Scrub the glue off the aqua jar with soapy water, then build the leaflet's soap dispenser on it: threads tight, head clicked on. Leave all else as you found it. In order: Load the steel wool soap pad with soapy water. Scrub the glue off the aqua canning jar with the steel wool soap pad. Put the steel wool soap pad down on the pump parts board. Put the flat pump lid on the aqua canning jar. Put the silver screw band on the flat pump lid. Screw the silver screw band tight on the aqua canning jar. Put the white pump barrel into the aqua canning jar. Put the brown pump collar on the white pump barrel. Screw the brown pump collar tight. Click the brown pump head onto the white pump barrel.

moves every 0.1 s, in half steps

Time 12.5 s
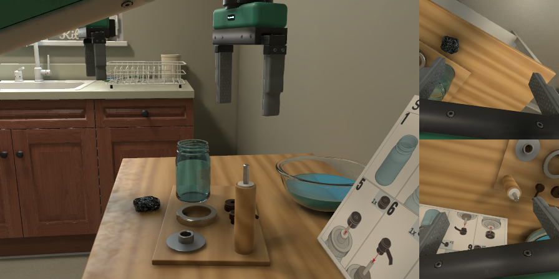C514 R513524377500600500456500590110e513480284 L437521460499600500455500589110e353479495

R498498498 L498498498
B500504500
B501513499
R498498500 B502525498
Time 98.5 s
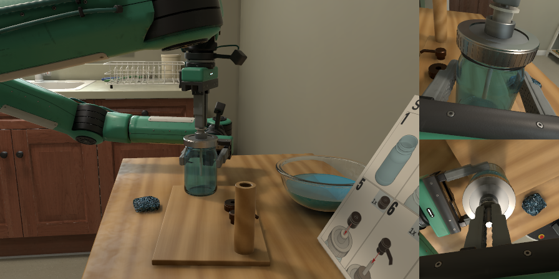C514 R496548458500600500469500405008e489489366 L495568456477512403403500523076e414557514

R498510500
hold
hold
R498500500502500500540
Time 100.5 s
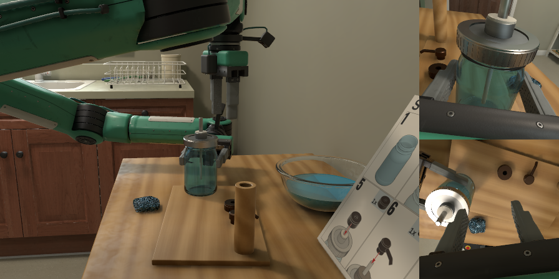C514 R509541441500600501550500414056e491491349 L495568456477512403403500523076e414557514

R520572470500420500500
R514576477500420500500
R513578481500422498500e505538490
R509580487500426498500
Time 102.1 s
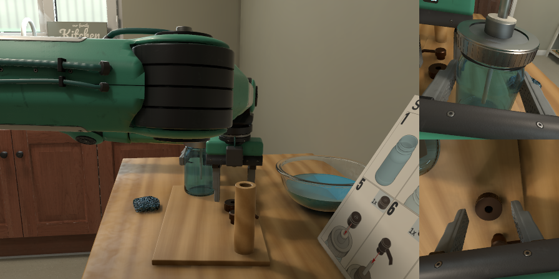C514 R513583433500600500600500494056e493513343 L495568456477512403403500523076e414557514

R498518500
R498506500
hold
hold
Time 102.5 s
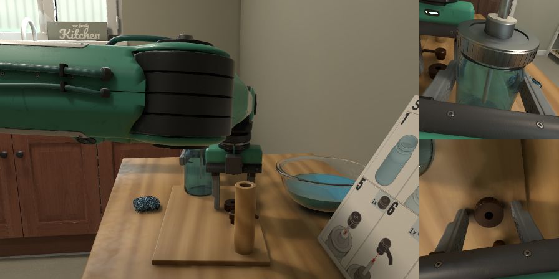C514 R513586433500600500600500495056e493514343 L495568456477512403403500523076e414557514

R498498500500500500460
R498498500500500500460
R498498500500500500460
R498498500500500500466
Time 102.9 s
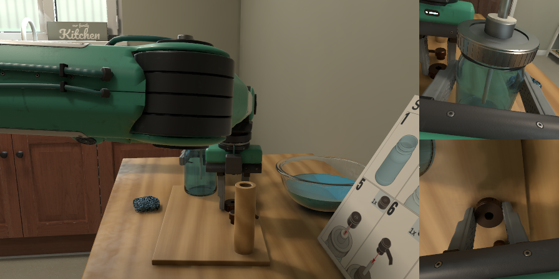C514 R513586433500600500600500495034e493514343 L495568456477512403403500523076e414557514

R500496500
R498482500
R496462500500496500500
R494432506500480500500
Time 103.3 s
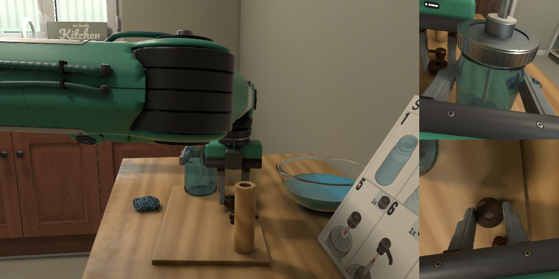C514 R513582433500600500600500496034e493513343 L495568456477512403403500523076e414557514

R489410515500462500500
R484402523500442500500
R480404530500428500500
R479408536498424500500
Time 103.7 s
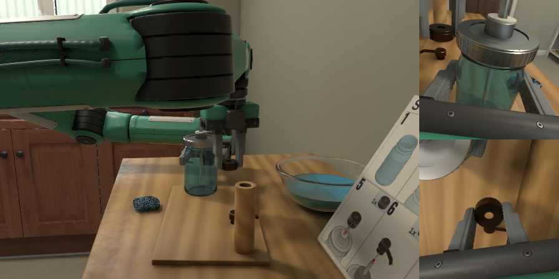C514 R511562438500600501593500536034e493504346 L495568456477512403403500523076e414557514

R475410540498424500500e496458546
R473412544500422500500e494460547
R471416546500424500500e490460551
R466426553500430500500e488468559
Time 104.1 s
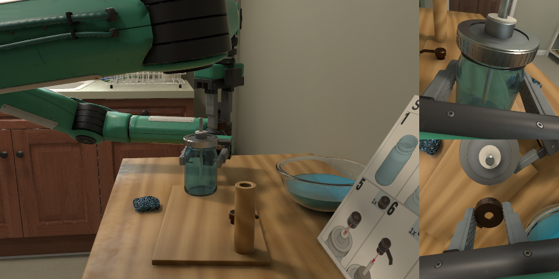C514 R505543447500600500558500582034e492494356 L495568456477512403403500523076e414557514

R466438555500442498500
R475474542500464498500
R486508523500484500500
R494516506
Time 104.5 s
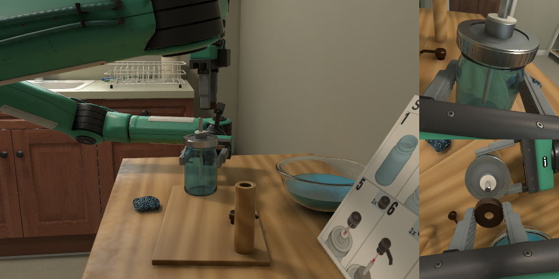C514 R500537457500600500531500595034e490492365 L495568456477512403403500523076e414557514

hold
hold
hold
R498500500
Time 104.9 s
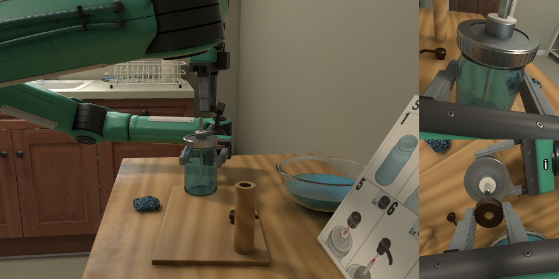C514 R500538457500600500531500595034e490492365 L495568456477512403403500523076e414557514

hold
R498500498
R498500498
hold
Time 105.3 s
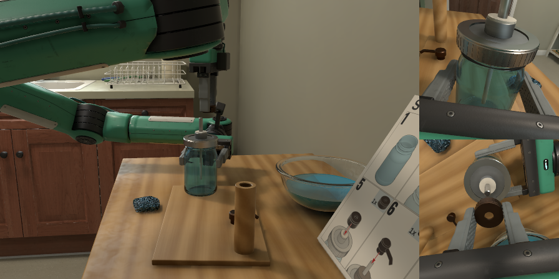C514 R500538457500600500531500595034e490492365 L495568456477512403403500523076e414557514

hold
R488502503
R480508506
R478516506
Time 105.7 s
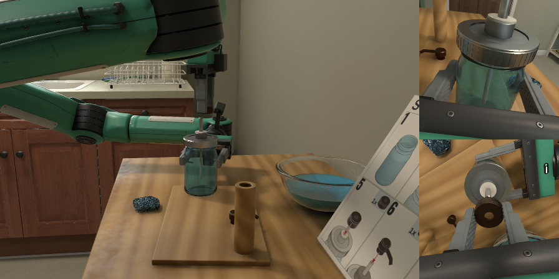C514 R498539458500600500531500595034e490493365 L495568456477512403403500523076e414557514

R484524503
R490526501
R496524500
R498518500
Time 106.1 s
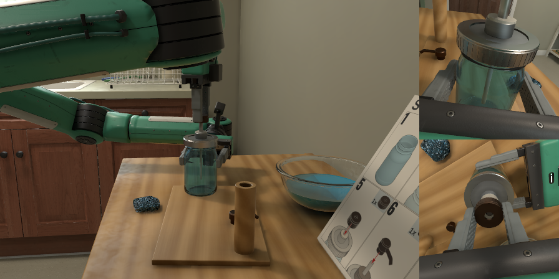C514 R496545458500600500531500595034e491496366 L495568456477512403403500523076e414557514

R498512500
hold
R500500498
hold
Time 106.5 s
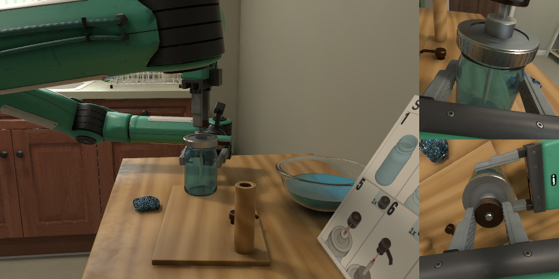C514 R496546458500600500531500595034e491496366 L495568456477512403403500523076e414557514

hold
hold
hold
R498498498
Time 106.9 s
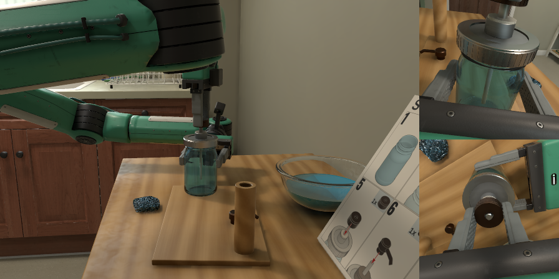C514 R496546458500600500531500595034e491496366 L495568456477512403403500523076e414557514

R498496498
hold
hold
hold
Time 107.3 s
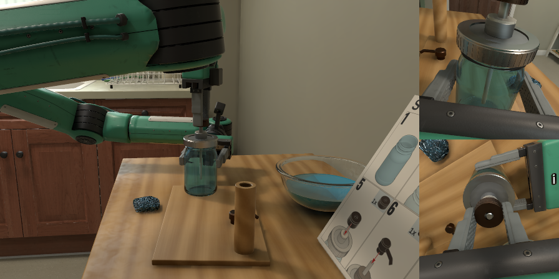C514 R496546458500600500531500595034e491496366 L495568456477512403403500523076e414557514

R500506498
R500512498
R500518498
R498520500
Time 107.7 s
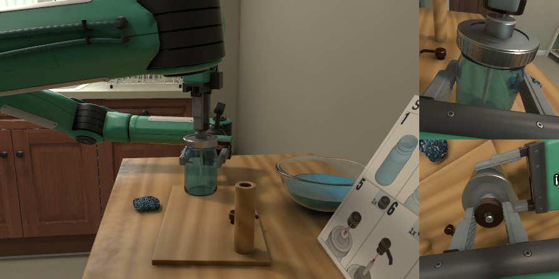C514 R497549458500600500531500595034e491498365 L495568456477512403403500523076e414557514

R498518500
R498510500500504500500
R500504498500526500500
R500504498500554500500
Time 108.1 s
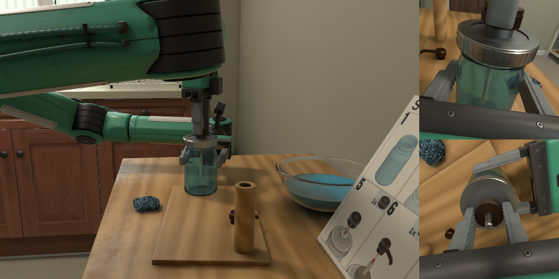C514 R496551458500600500538500592034e491499365 L495568456477512403403500523076e414557514

R500504498500580500500
R500504498500598500500
R500504498500606500500
R500504498500608500500e498490502
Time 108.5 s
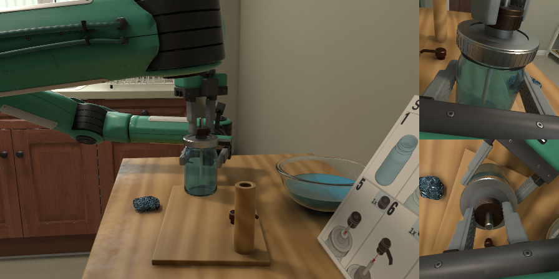C514 R496551458500600500588500547034e491498365 L495568456477512403403500523076e414557514

R500504498500608500500
R500504498500608500500
R500504498500608500500
R500504498500608500500
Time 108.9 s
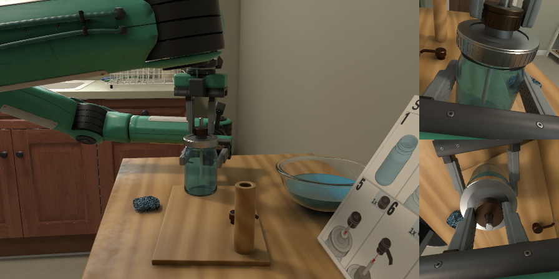C514 R496551458500600500595500469034e491495365 L495568456477512403403500523076e414557514

R500504498500608500500
R500504498500606500500
R500504498502606500500
R500504498502608500500e498490502
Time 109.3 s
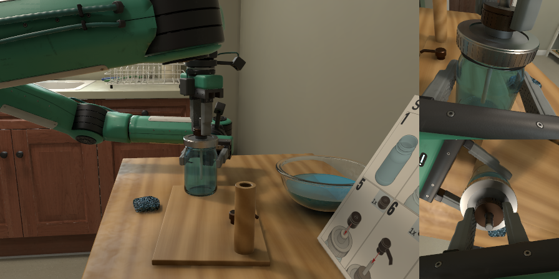C514 R496551458500600500544500410034e490494365 L495568456477512403403500523076e414557514

R500504498500608500500
R500504498500608500500
R500504498500608500500
R500504498500608500500
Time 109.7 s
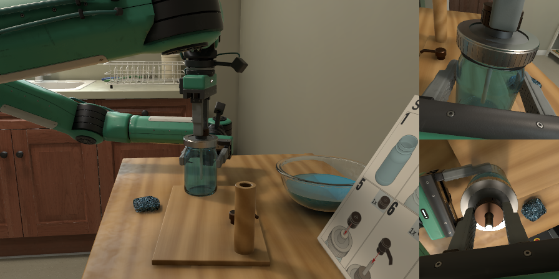C514 R496551458500600500465500406034e490491366 L495568456477512403403500523076e414557514

R500504498500608500500
R500504498502604500500e496486502
R500504498502588500500
R500504498500568500500
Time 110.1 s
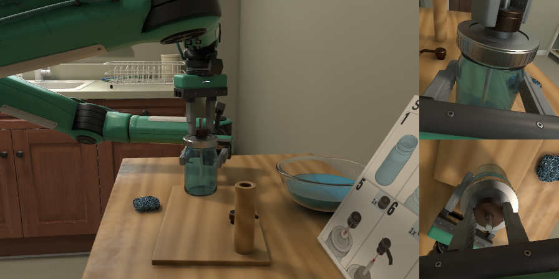C514 R496551458500600500411500455034e489487366 L495568456477512403403500523076e414557514

R500504498500540500500
hold
hold
R498498498
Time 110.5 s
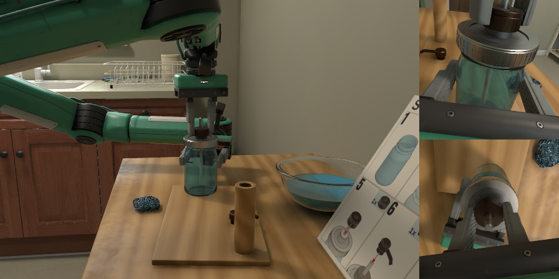C514 R496552458500600500404500471034e489487366 L495568456477512403403500523076e414557514

hold
hold
hold
hold
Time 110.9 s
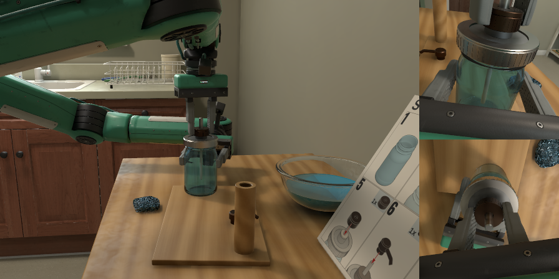C514 R496552458500600500404500471034e489486366 L495568456477512403403500523076e414557514

hold
hold
hold
R498498498500500500514
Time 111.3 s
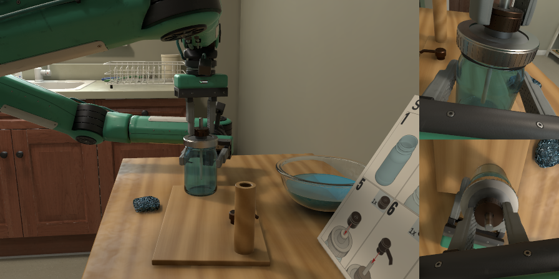C514 R496552458500600500404500471034e489486366 L495568456477512403403500523076e414557514

hold
hold
R500500500500482500500
R500502500500452500500
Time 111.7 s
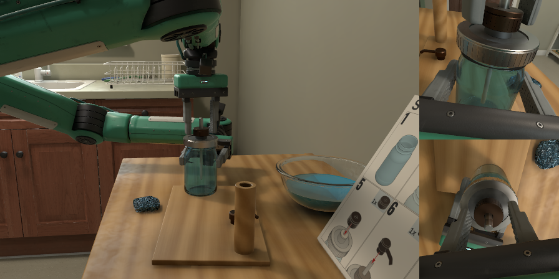C514 R496552458500600500406500466048e489487366 L495568456477512403403500523076e414557514

R500502498500422500500
R498498498500400500500
R498498498500390500500
R498498500500388498500
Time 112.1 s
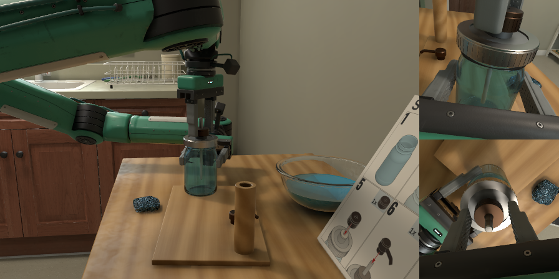C514 R496552458500600500451500413048e490490365 L495568456477512403403500523076e414557514

R498498498500386498500
R498496498500384500500
R498496498500386500500
R498498498500386500500
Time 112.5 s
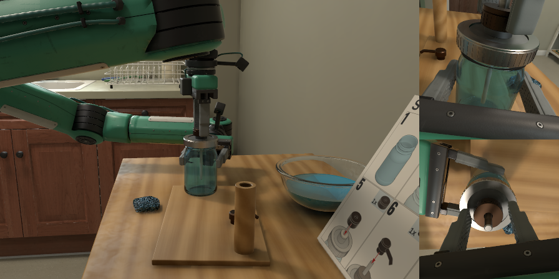C514 R496551458500600500535500406048e490493365 L495568456477512403403500523076e414557514

R498500498500386500500e500508506
R500500500500386500500
R498498500500386500500
R498498498500386500500
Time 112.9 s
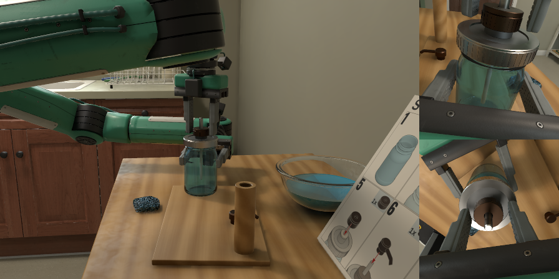C514 R496552458500600500594500466048e491495365 L495568456477512403403500523076e414557514

R500498498500386500500
R500500500500386500500
R498498500500386500500
R498498500500386498500
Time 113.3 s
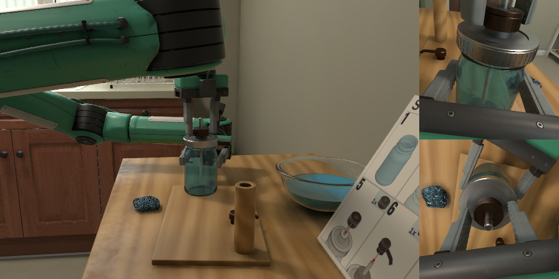C514 R496552458500600500587500550048e491498365 L495568456477512403403500523076e414557514

R498498498500386498500
R498498500500386500500e500504502
R500498500500386500500
R500500500500384500500
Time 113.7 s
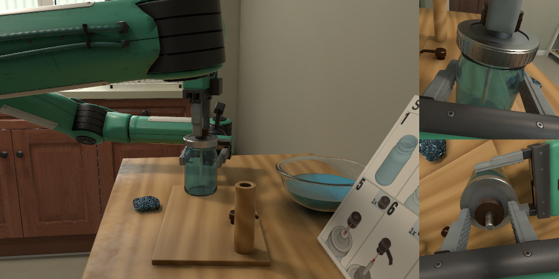C514 R496551458500600500518500598048e491499365 L495568456477512403403500523076e414557514

R498500498498386500500
R498498500498386500500
R498498500500386500500
R498498500500386500500
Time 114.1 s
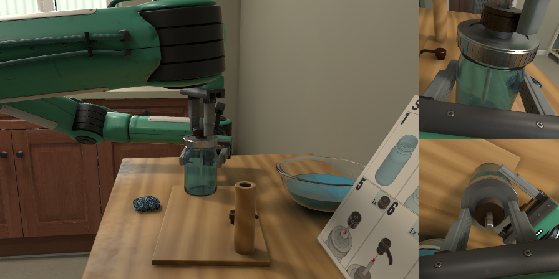C514 R496552458500600500436500577048e491501365 L495568456477512403403500523076e414557514

R498498498500398498500
R498498500500416498500
R498498500500446500500
R498500500500476500500
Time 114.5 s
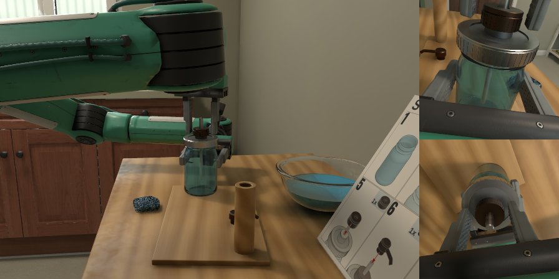C514 R496551458500600500403500525048e492503365 L495568456477512403403500523076e414557514

hold
R498498498
R498498498500502500460
R498498498500500500460
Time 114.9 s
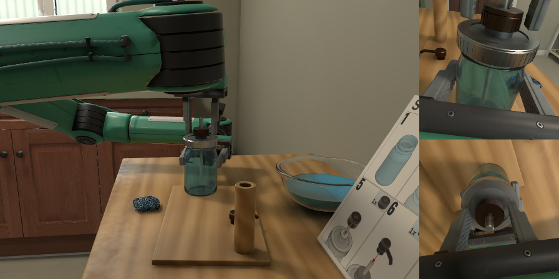C514 R496552458500600500403500522048e492503365 L495568456477512403403500523076e414557514

R498498500500500500460
R500498500500500500465
hold
R500498500500520500500
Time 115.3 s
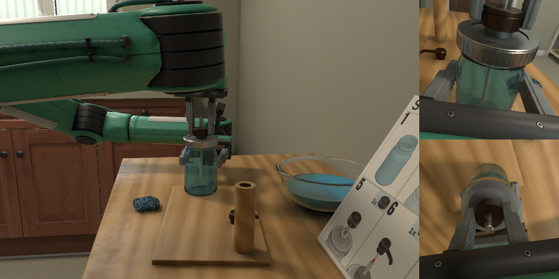C514 R496552458500600500402500522034e492503365 L495568456477511403403500523076e414557514

R500498500500550500500e498492504
R500498498500578500500
R500498498500602500500
R500498498502614500500
